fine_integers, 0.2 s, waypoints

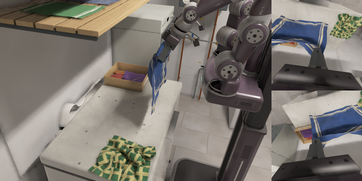R 335 -38 400, 43 -1 -90, 0 100 -1, 3. L 337 203 400, 44 -1 -90, 1 100 0, 2. Base. Camera 149 1104 812, 27 -79 -54, -94 -33 2
33451,-3762,39968,-6,27007,-73,252,33672,20273,40031,107,26910,-61,231,0,0,0

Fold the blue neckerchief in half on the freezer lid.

33455,-3759,39972,9,27003,-76,110,33660,20252,40006,120,26902,-55,0,4,30,-1
